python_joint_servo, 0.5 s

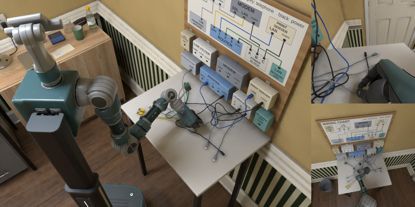R joints -4 4 37 103 -46 -92 131, 257 -556 54, 22 -60 -77, -94 -34 0, 0, tips 15 39 125, 17 52 126, 7 44 74, -10 40 66, -21 39 59. Torso joints 864. Base. Camera -626 -485 1248, 64 11 -76, 8 -99 -8
arm.servo_j([-0.073, 0.068, 0.654, 1.792, -0.803, -1.601, 2.290])
arm.gripper.move(0.000)
arm.move_thumb(0.015, 0.039, 0.125)
arm.move_index(0.017, 0.052, 0.126)
arm.move_middle(0.007, 0.044, 0.074)
arm.move_ring(-0.010, 0.040, 0.066)
arm.move_little(-0.021, 0.039, 0.059)
torso.move(0.864)
base.move(0.000, 0.000, 0.000)

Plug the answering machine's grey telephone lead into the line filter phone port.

arm.servo_j([-0.079, 0.103, 0.637, 1.745, -0.773, -1.596, 2.328])
arm.move_thumb(0.015, 0.036, 0.124)
arm.move_index(0.016, 0.056, 0.125)
arm.move_middle(0.006, 0.044, 0.074)
arm.move_ring(-0.010, 0.040, 0.065)
arm.move_little(-0.021, 0.040, 0.058)
